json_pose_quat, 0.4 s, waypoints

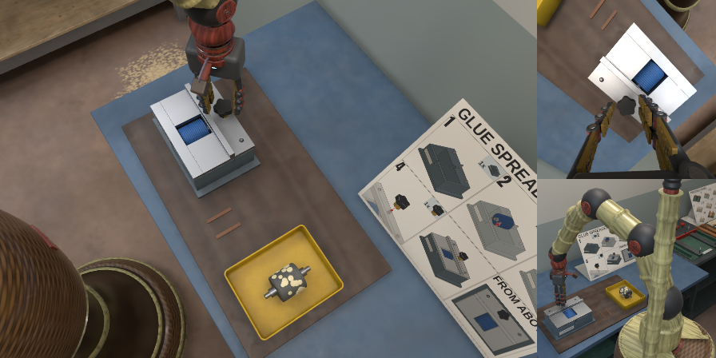R 622 -53 133, 1 1 -100, -48 88 0, 49. Camera 328 -405 832, 31 22 -92, 66 -75 4
{"arm": {"position": [0.622, -0.053, 0.133], "rotation": [0.004, -0.250, 0.968, 0.002], "gripper": 0.049}}

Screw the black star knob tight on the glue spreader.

{"arm": {"rotation": [0.003, -0.388, 0.922, 0.002], "gripper": 0.025}}
